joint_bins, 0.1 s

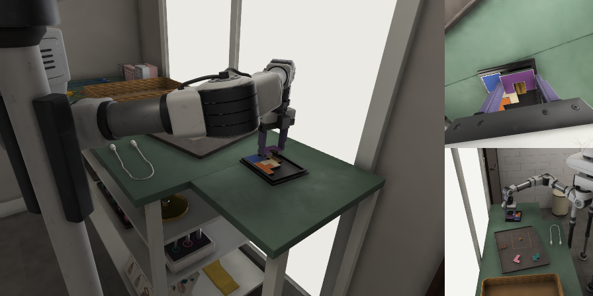R joints 89 101 -92 87 -78 88 -49, 637 -402 40, 0 0 -100, 73 -69 -1, 65. Torso joints 519. Base. Camera -143 -457 403, 87 23 -43, 27 -96 3

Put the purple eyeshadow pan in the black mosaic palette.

127 128 128 127 129 129 128 136 128 128 128 128
